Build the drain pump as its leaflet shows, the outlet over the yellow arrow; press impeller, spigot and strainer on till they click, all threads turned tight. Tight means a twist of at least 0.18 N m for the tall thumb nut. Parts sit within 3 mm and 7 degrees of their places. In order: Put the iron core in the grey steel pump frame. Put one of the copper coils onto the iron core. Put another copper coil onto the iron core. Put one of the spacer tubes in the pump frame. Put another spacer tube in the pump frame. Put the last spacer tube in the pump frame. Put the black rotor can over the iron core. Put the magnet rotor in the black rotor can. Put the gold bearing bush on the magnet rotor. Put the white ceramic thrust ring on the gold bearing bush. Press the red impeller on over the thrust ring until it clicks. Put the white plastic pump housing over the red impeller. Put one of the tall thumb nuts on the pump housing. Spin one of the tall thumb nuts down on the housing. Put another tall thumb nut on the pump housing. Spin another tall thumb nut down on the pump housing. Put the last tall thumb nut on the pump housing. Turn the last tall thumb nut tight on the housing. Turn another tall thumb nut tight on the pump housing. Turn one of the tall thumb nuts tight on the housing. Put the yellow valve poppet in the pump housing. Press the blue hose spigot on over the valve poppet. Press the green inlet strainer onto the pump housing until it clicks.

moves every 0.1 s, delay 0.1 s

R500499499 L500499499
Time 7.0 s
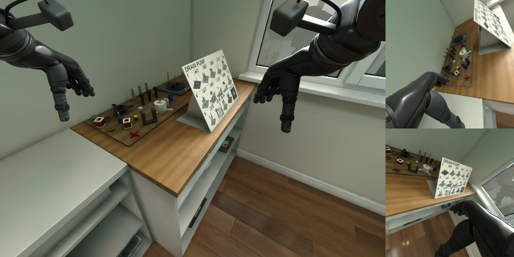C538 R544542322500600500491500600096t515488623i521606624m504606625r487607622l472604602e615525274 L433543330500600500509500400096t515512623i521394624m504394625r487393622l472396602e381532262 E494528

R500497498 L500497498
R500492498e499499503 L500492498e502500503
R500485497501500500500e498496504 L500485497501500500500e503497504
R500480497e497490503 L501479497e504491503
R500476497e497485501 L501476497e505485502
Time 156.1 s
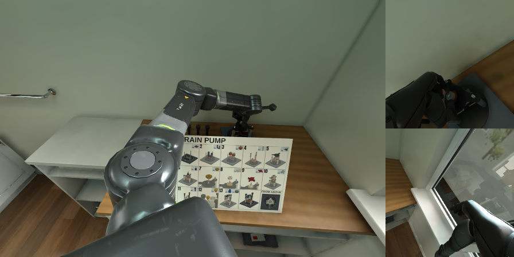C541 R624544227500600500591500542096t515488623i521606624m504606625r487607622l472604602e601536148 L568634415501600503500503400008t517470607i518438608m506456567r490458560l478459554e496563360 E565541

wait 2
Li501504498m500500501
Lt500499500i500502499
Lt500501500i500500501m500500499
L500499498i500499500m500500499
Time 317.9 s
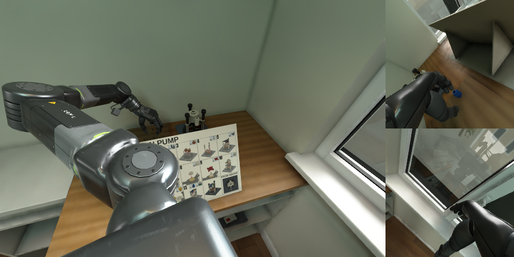C541 R624543227500600500591500542096t515488623i521606624m504606625r487607622l472604602e602535148 L445625385500600500400500504038t515480625i524426626m506427625r490460566l479461559e409548320 E565541

L447518491e496513493
L446518492e498515497
L446518492e498523498
Re500500499 L447517492500500501500e500528499
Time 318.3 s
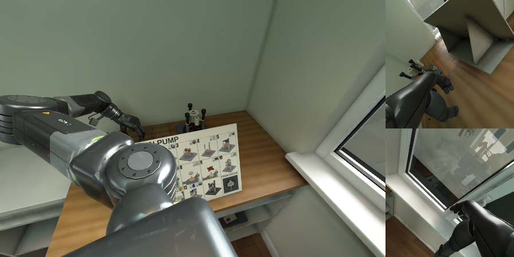C541 R624543227500600500591500542096t515488623i521606624m504606625r487607622l472604602e602535148 L424633382501600500400501504038t515480625i524426626m506427625r490460566l479461559e408555317 E565541

L448517492e504531503
L458518493e507533509
L474522496
L489520498
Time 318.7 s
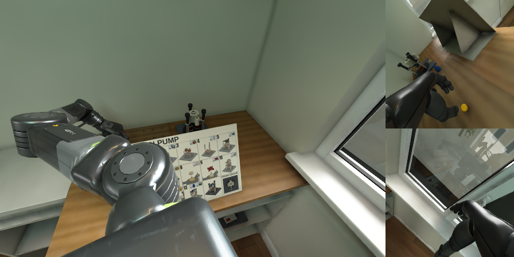C541 R624543227500600500591500542096t515488623i521606624m504606625r487607622l472604602e602535149 L405640379501600500400501503038t515480625i524426626m506427625r490460566l479461559e411567320 E565541

L497511500
hold
L502498500
hold
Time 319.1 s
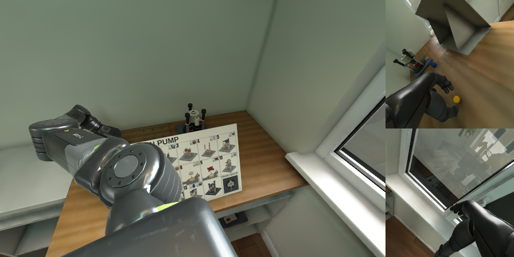C541 R624543227500600500591500542096t515488623i521606624m504606625r487607622l472604602e602535148 L403645379500600500400500504038t515480625i524426626m506427625r490460566l479461559e412570321 E565541

hold
hold
hold
L502499500
L502499501
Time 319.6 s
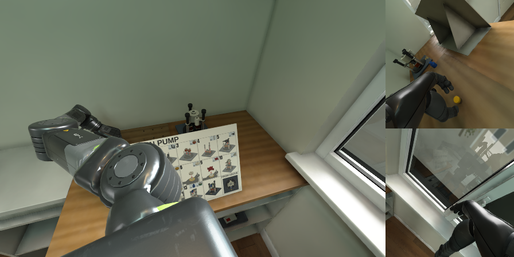C541 R624543227500600500591500542096t515488623i521606624m504606625r487607622l472604602e602535148 L403645379500600500400500504038t515480625i524426626m506427625r490460566l479461559e412570321 E565541

hold
hold
hold
L502506499t500497500i500503500m500501500
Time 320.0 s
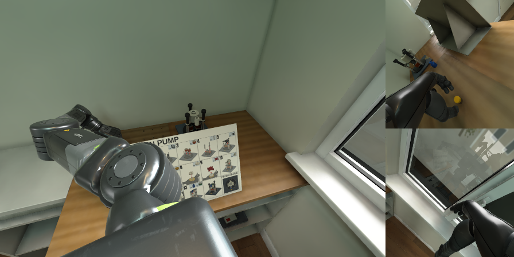C541 R624543227500600500591500542096t515488623i521606624m504606625r487607622l472604602e602535148 L403645379500600500400500504038t515480625i524426626m506427625r490460566l479461559e412570322 E565541

L502514499t501491499i500506499m500504499r500500499l500499499
L502517499t500497499i500503499m500502499r499500500l500499500
L501514500t500501500m500501500r499500500l500500501
L501508500t499503500i500498500r500500501l500500501
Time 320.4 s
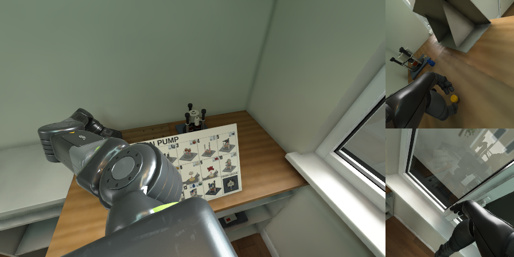C541 R624543227500600500591500542096t515488623i521606624m504606625r487607622l472604602e602535148 L403651379500600500400500504030t515475624i524431625m506429625r490460566l479461559e415575323 E565541

hold
hold
hold
hold
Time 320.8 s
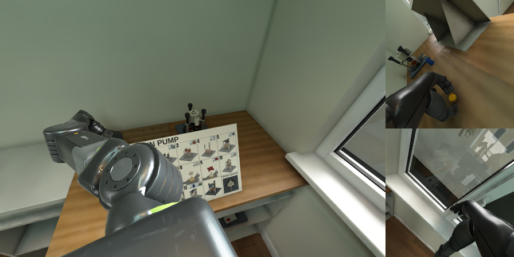C541 R624543227500600500591500542096t515488623i521606624m504606625r487607622l472604602e602535148 L403652379500600500400500504033t515477624i524429625m506429625r490460566l478461560e415575324 E565541

Lt500498500i500502500m500503500
Lt500496500i500504500m500505500
Lm500505500
L502498499t500496500i500504500m500505500
Lt500497500i500504500m500505500
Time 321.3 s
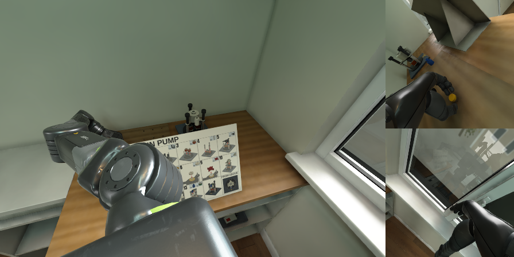C541 R624543227500600500591500542096t515488623i521606624m504606625r487607622l472604602e602535148 L403652379500600500400500504025t515473624i524433625m506434625r490460566l478461560e415575324 E565541

Lt500497500i500504500m500505500
Lt500497500i500504500m500505500
Lt500497500i500504500m500505500
Lt500497500i500504500m500505500
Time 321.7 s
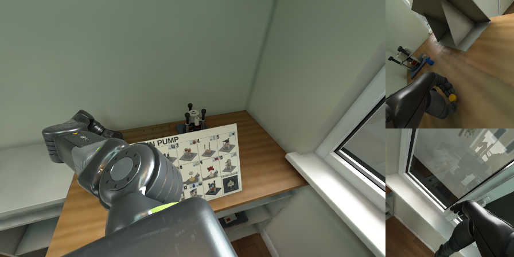C541 R624543227500600500591500542096t515488623i521606624m504606625r487607622l472604602e602535148 L403652379500600500400500504016t515470624i524438625m506440625r490460566l478461560e415575324 E565541

Lt500496500i500504500m500505500
Lt500501500i500505500m500500499
Lt500497499i499501499m500502498r500500499
Lt501492498i499502499m500504498r500500497l500500498
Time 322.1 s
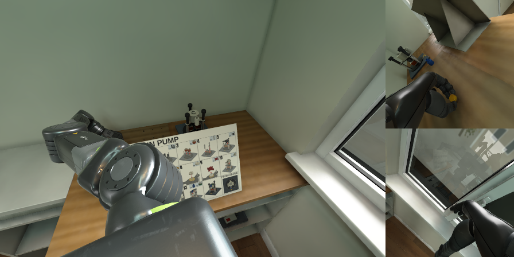C541 R624543227500600500591500542096t515488623i521606624m504606625r487607622l472604602e602535148 L403652379500600500400500504013t515470625i524441626m506442626r490460566l478461560e415575324 E565541

Lt501491498l501500497
Li500503499r500500497
Lr500500497l501499497
L501496499t500493498i499504499r500500497
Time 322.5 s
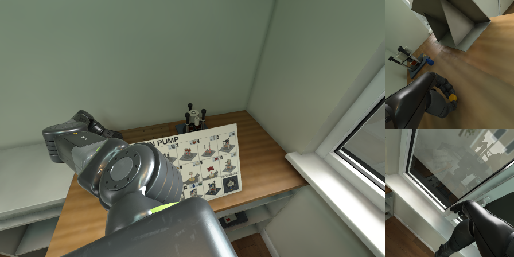C541 R624543227500600500591500542096t515488623i521606624m504606625r487607622l472604602e602535148 L403652379500600500400500504011t515468624i524440625m506443625r490460563l479461557e415575324 E565541

L502482499r500500497l500500498
L505466501500499500500r500500497l500500498
L518460505500498500500
L533464511500497499500r500499497l500499498
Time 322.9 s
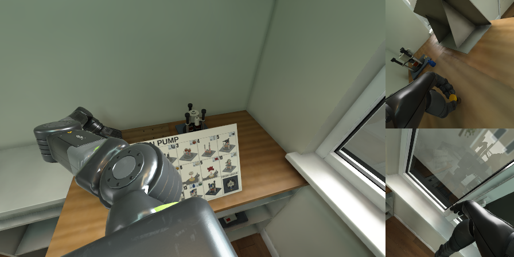C541 R624543227500600500591500542096t515488623i521606624m504606625r487607622l472604602e602535148 L404646379500600500400500503011t515468624i523440625m506443625r490460560l479460554e412571321 E565541

L546471515500496499500
L551476518500495499500t500492498m500505498l500499498
L553479518500495499500t500493498m500504498r500499499
L552480518500495499500t500492498l500499499
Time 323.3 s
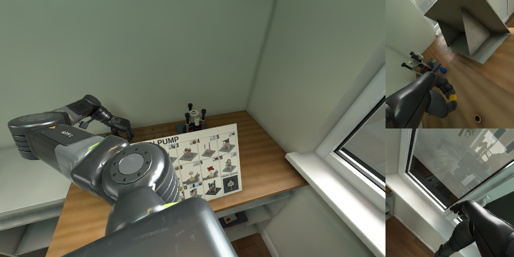C541 R624543227500600500591500542096t515488623i521606624m504606625r487607622l472604602e602535149 L421633386500600500400500497011t515468624i523440625m506443625r490459557l478459552e409562318 E565541

L552480517500495499500r499499499
L552479517501495500500i499505498m499505498r499499499
L552479517501495500500
L552480518500495499500
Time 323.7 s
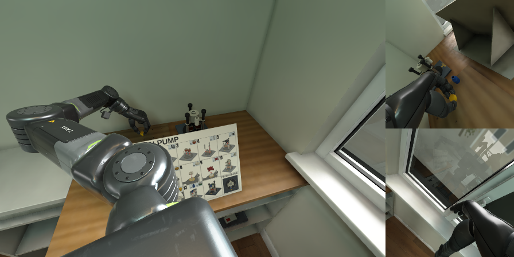C541 R624543227500600500591500542096t515488623i521606624m504606625r487607622l472604602e602535148 L442626393500600500400500490011t515468624i523441625m506443625r490458556l478458551e410558321 E565541

L553480518500495499500t500493498i500503499m500503499r500499500
L553480518500495499500
L552480517501495500500e514488520
L552480517501495499500
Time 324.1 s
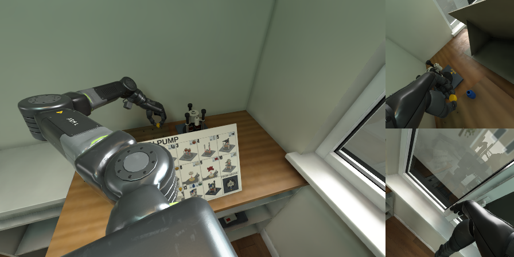C541 R624543227500600500591500542096t515488623i521606624m504606625r487607622l472604602e601535148 L462618400501600500401501484011t515468624i524441625m506443625r490457556l478458551e415554329 E565541

L552480517501495499500
L553479518500495499500
L552479518500495500500
L552480518500495500500
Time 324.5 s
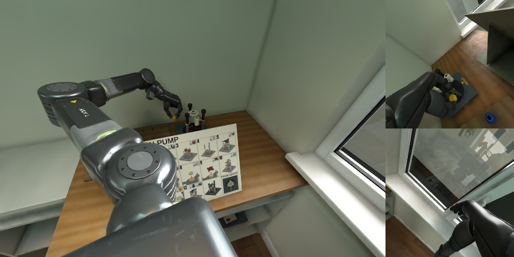C541 R624543227500600500591500542096t515488623i521606624m504606625r487607622l472604602e601535148 L482610407502600500403502477011t515468624i524441625m506443625r490457556l478458551e423551338 E565541

L552481518501495500500
L550484516501495500500
L539502512501496499500
L525521508501497499500
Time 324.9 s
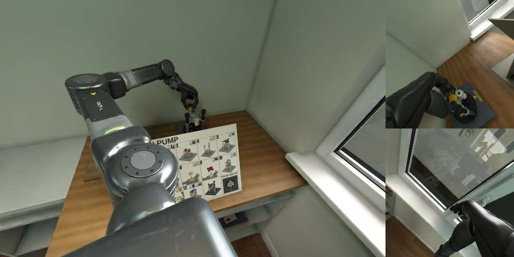C541 R624543227500600500591500542096t515488623i521606624m504606625r487607622l472604602e601535148 L502604414502600501405502470011t515468624i524441625m506443625r490457556l478458551e434551347 E565541

L512530504
L504526501
L500515499t500492498
hold
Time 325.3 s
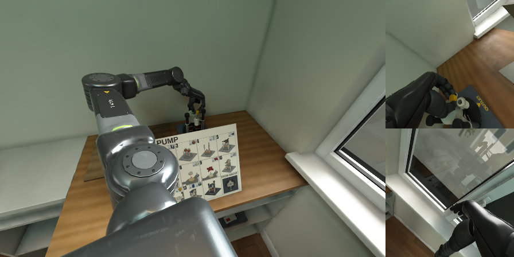C541 R624543227500600500591500542096t515488623i521606624m504606625r487607622l472604602e601535148 L506615416503600501405503469011t515468624i524441625m506443625r490457556l478458551e437552349 E565541

hold
hold
hold
hold
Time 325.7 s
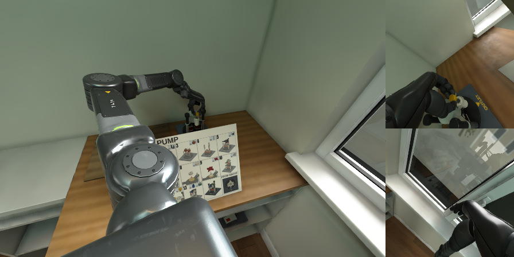C541 R624543227500600500591500542096t515488623i521606624m504606625r487607622l472604602e601535148 L506615416503600501405503469011t515468624i524441625m506443626r490457556l478458551e437552349 E565541

hold
L500499498
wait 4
L500501499
L500503499
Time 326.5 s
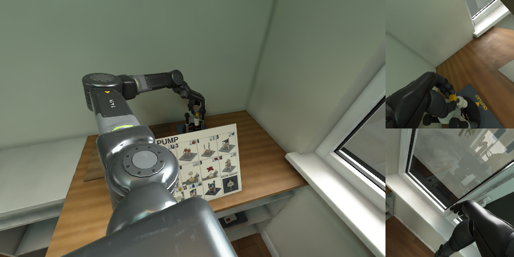C541 R624543227500600500591500542096t515488623i521606624m504606625r487607622l472604602e601535148 L506616415503600501405503469011t515468624i524441625m506443626r490457556l478458551e436552349 E565541

L500504499
L501504499
L501504499
L501504499
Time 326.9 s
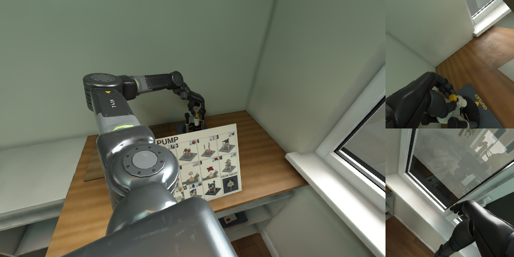C541 R624543227500600500591500542096t515488623i521606624m504606625r487607622l472604602e601535148 L506618415503600501405503469011t515468624i524441625m506443626r490457556l478458551e437552349 E565541

L500504499
L500504499
L500504499
L501504499
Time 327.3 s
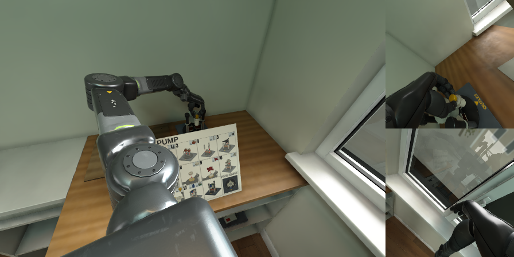C541 R624543227500600500591500542096t515488623i521606624m504606625r487607622l472604602e601535148 L506620415503600501405503469011t515468624i524441625m506443626r490457556l478458551e437552350 E565541

L501504499
L501504499
L500499499t501491498i499504499
Lt501490497
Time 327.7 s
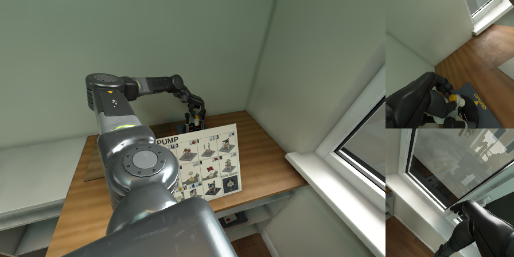C541 R624543227500600500591500542096t515488623i521606624m504606625r487607622l472604602e601535148 L506621416503600502405504469011t515468624i524441625m506444625r490457556l478458551e437552350 E565541

L501499499
Lt501491497
hold
hold
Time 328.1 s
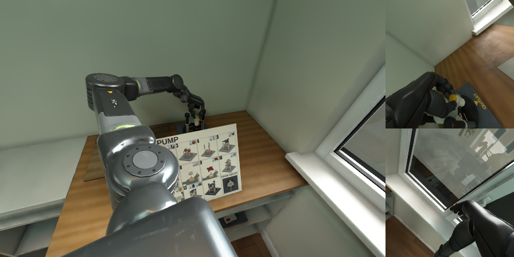C541 R624543227500600500591500542096t515488623i521606624m504606625r487607622l472604602e601535148 L506621415503600501405503469011t515468624i524440625m506443625r490457556l478458551e437552350 E565541

Lt501493498i499504499
Lt500497500i500501500m500501500
Lt500501500i500499500m500499500
Lt500501500m500498500
